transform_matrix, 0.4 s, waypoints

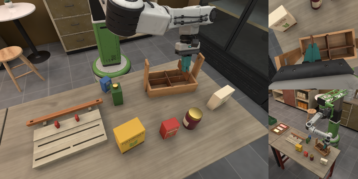R 654 325 126, 39 -2 -92, -6 -100 0, 4. Base. Camera 1107 -31 571, -64 14 -75, 23 97 -1
matrix: 0.921 -0.056 0.385 0.654 -0.050 -0.998 -0.025 0.325 0.386 0.004 -0.922 0.126; gripper: 0.004
base: 0.000 0.000 0.000

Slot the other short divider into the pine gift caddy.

matrix: 0.921 -0.053 0.385 0.652 -0.049 -0.999 -0.021 0.327 0.385 0.000 -0.923 0.110; gripper: 0.000
